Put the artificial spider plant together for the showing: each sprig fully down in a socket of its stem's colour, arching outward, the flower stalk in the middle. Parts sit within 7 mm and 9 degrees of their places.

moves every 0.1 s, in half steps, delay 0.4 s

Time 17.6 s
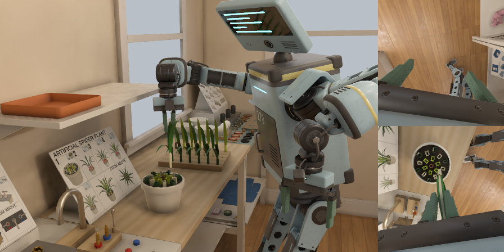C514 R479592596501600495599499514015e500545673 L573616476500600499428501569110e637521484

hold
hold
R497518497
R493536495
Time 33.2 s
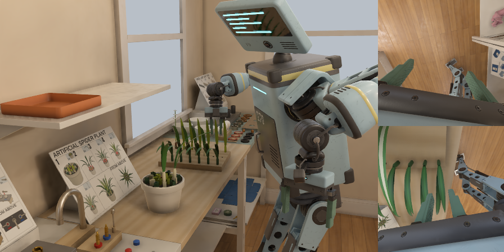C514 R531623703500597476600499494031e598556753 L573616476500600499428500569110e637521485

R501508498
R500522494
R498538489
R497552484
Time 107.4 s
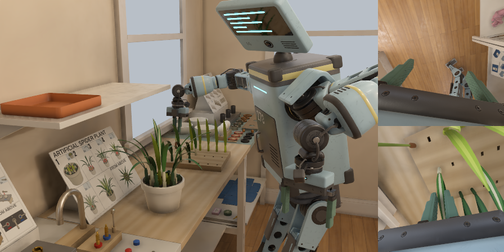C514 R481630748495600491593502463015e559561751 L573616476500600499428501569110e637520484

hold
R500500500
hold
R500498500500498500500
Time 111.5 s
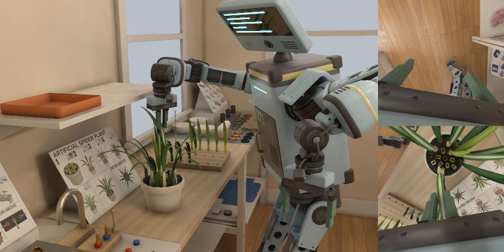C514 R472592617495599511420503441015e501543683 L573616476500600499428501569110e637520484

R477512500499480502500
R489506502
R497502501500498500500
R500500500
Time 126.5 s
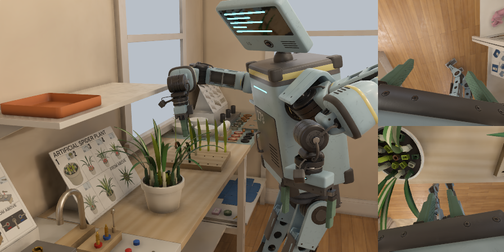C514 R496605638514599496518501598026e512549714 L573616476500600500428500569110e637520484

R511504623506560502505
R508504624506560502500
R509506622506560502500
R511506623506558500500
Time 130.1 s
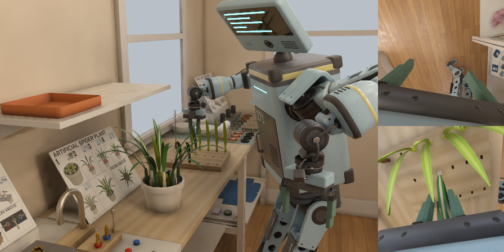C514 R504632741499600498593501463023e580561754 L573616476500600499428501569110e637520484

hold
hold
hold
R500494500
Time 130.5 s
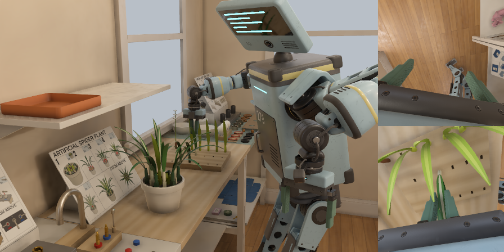C514 R504632741499600498593500463016e579561754 L573616476500600499428501569110e637520484

R500484500
R500474500
R500468500
R500470500e506510502
R500476500e504508499
R500488500
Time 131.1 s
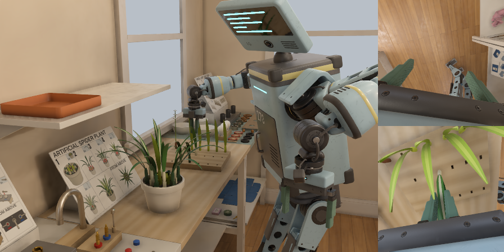C514 R504631741499600498593500463015e580561754 L573616476500600499428501569110e637520484

R501498498500500500500
R500500500
hold
hold
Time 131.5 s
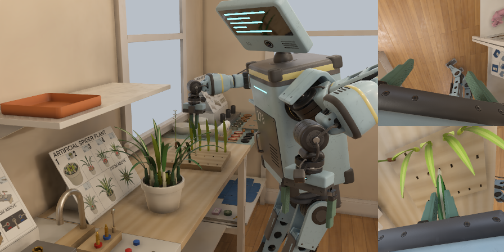C514 R504624741498600498593501463015e581562754 L573616476500600499428500569110e637520484

hold
R502494490500496500500
R506490479500490500500
R506488470500484500500
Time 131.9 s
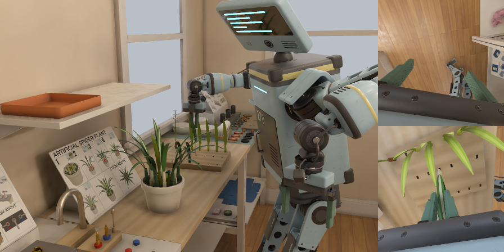C514 R504623741498600498593501463015e581562755 L573616476500600499428501569110e637520484

R506488466500482500500
R507486456500478500500
R510482444500470500500
R512478426500460500500
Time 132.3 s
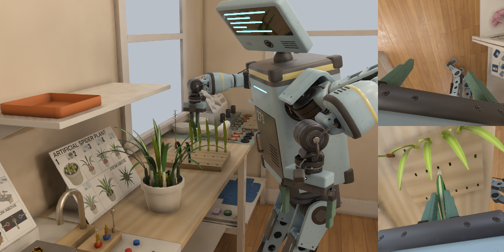C514 R505622738498600498595501468015e581562755 L573616476500600499428501569110e637520484

R512476409498452499500
R509472393498442499500
R506470383498434499500
R500468377500430500500
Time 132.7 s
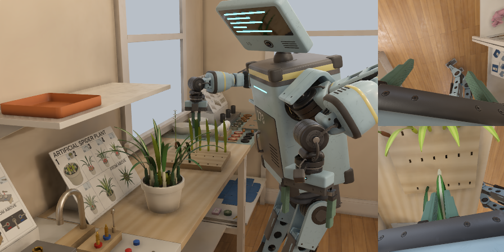C514 R507618727498600498599501488015e581561755 L573616476500600499428501569110e637520484

R492468376500430500500
R483470377499430497500e381468463
R478472379499428497500e378462449
R471470381498428499500e382460438
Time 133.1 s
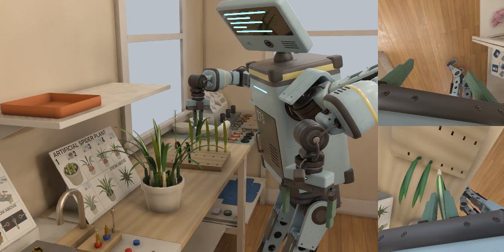C514 R509612703500600497594501534015e571559754 L573616476500600499428501569110e637520484

R467470380498426499500
R465472381498426499500
R462474382498426499500
R461478384498428499500
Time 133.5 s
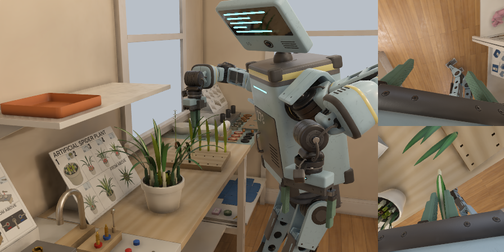C514 R505605676502600498562500579015e546552746 L573616476500600499428501569110e637520484

R459480383500428500500
R458484387499428502500e436484389
R461490396497434501500e452488398
R466496413497446501500
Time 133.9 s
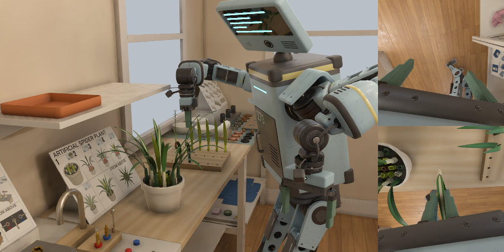C514 R497599650504600500510500600015e521546726 L573616476500600499428501569110e637520484

R471504432499456502500
R480508456499470502500
R488508474499484502500
hold
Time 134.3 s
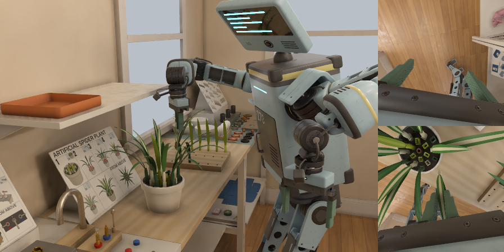C514 R489596625505600502458501591015e507543702 L573616476500600499428501569110e637520484

R498502499500498500500
hold
hold
R499506502
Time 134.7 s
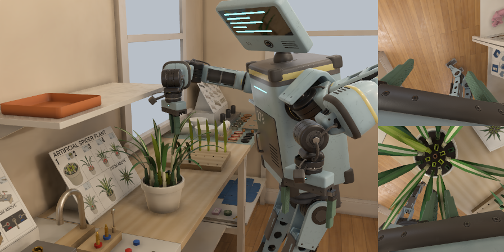C514 R485598616503600502441500581015e503544690 L573616476500600499428501569110e637520484

R499514502
R499526502
R499534502
R500536500
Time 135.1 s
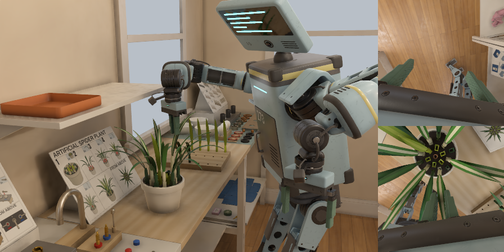C514 R485598616503600502441500581015e502544690 L573616476500600499428501569110e637520484

R500530500
R500518500
hold
hold
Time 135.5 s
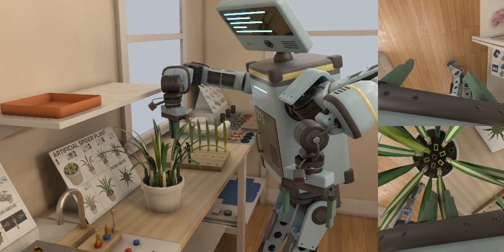C514 R485604617504600502441500581015e502547690 L573616476500600499428501569110e637520484

hold
R500506500500500500511
hold
hold
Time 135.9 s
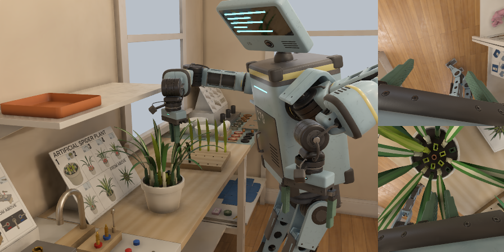C514 R485607617503600502441500581015e502548690 L573616476500600499428500569110e637520484

hold
R500496500
R500484500
R498470499500502500500
R498454506500508500500
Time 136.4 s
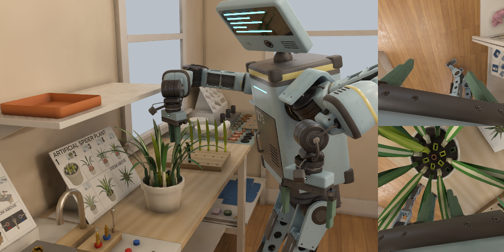C514 R485608617504600502441500581026e502549690 L573616476500600499428501569110e637520484

R499444515500516500500
R501452539500538500500
R504470565500562500500
R511488587500578500500e534486583
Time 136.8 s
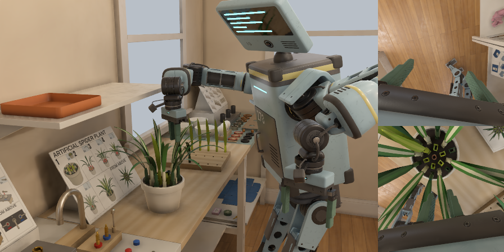C514 R485605617503600502441500581026e502547690 L573616476500600499428500569110e637520484

R518500596500586500500e543492592
R522510593500584500500e548502592
R523518589500578500500
R521524588502574501500
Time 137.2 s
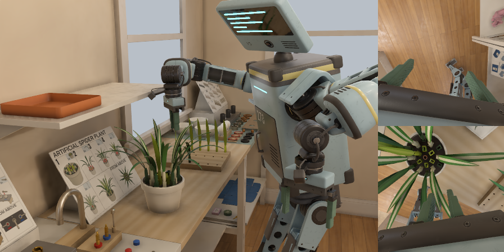C514 R485594625503600501467500594026e505542699 L573616476500600500428500569110e637520484

R518528592504574501505
R516536602504578501500
R515540610502582501500
R513544615502582501500
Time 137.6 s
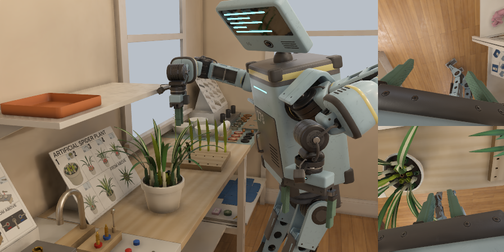C514 R489596646503600498529501596026e516543719 L573616476500600500428500569110e637520484

R511546617504582501500
R508544612504576501500
R505542604503570499500
R504536589501558498500
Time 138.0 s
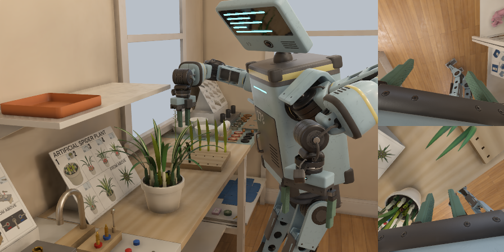C514 R493603668500600499578500562031e531548736 L573616476500600500428500569110e637520484

R503530569500544500500
R501522545502528501500
R500516523502516501500
R498508510502508501500
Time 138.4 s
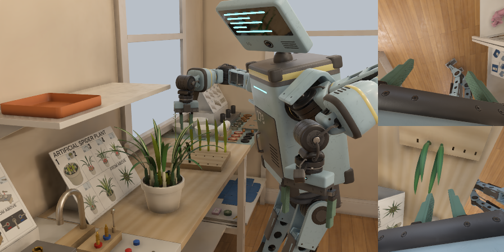C514 R495613693500600500600500508031e549555748 L573616476500600499428500569110e637520484

hold
hold
R501514498498498499500
R501530498
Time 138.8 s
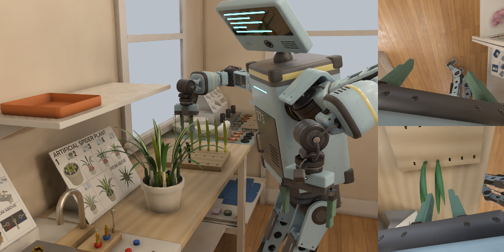C514 R495618703500600500599500483031e556558750 L573616476500600499428500569110e637520484

R500546500
R500556500e491502497
R502554501
R499542502500500500500
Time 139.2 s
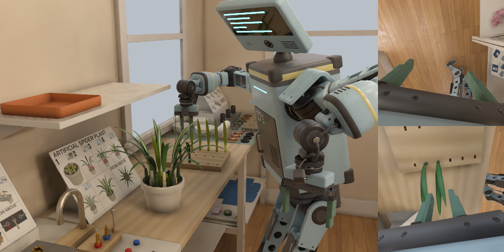C514 R495620704500600500599500483031e556558750 L573616476500600499428500569110e637520484

R499530502
R500514500
hold
hold
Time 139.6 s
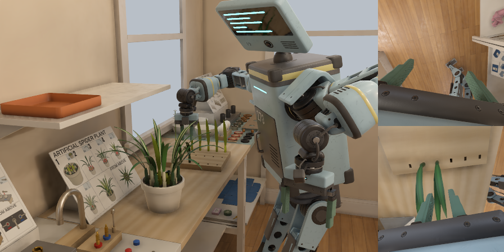C514 R495630704500600500599500483031e555559750 L573616476500600499428501569110e637520484

R500500500500500500492
hold
hold
R500500500500500500492
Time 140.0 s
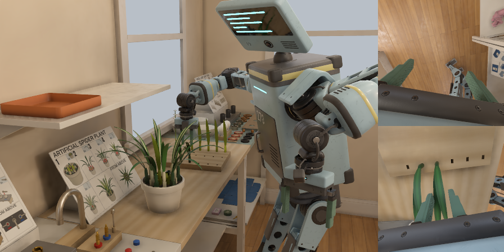C514 R495635704501600500599499483031e554559749 L573616476500600499428501569110e637520484

hold
R500500500500500500493
hold
hold
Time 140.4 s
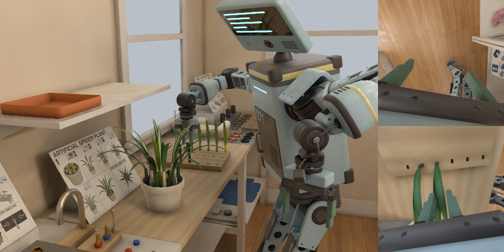C514 R495635704501600500599499483023e554559749 L573616476500600499428501569110e637520484

R500498500
R500492500
R500484500
R500474500
R501468498
